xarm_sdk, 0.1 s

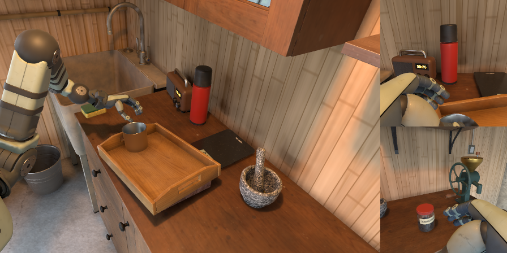R 491 -81 263, 14 75 -65, 99 -10 9, 81, tips 13 -10 103, 18 89 104, 3 90 105, -11 90 102. L 289 546 148, 74 -15 -66, -29 -95 -11, 40, tips 12 -13 104, 18 -65 105, 3 -66 105, -10 -66 102. Camera 587 -186 705, -10 79 -61, 98 19 8
right.set_servo_cartesian([490.5, -81.4, 263.0, 171.7, -49.2, 90.5])
right.set_gripper_position(850)
right.move_thumb(12.5, -10.3, 103.3)
right.move_index(17.8, 89.0, 104.3)
right.move_middle(3.3, 89.6, 105.3)
right.move_ring(-10.6, 89.9, 102.2)
left.set_servo_cartesian([288.6, 546.4, 147.8, -170.2, -48.0, -24.4])
left.set_gripper_position(422)
left.move_thumb(12.3, -12.9, 104.3)
left.move_index(17.8, -65.1, 104.9)
left.move_middle(3.2, -66.1, 104.9)
left.move_ring(-10.3, -66.1, 101.9)

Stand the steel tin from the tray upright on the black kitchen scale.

right.set_servo_cartesian([492.2, -81.1, 262.2, 171.8, -49.1, 90.4])
left.set_servo_cartesian([265.5, 570.9, 136.8, -184.0, -53.5, -4.1])
left.move_thumb(12.5, -12.9, 104.3)
left.move_index(18.4, -65.0, 104.7)
left.move_middle(3.2, -66.8, 104.8)
left.move_ring(-10.9, -66.4, 101.8)
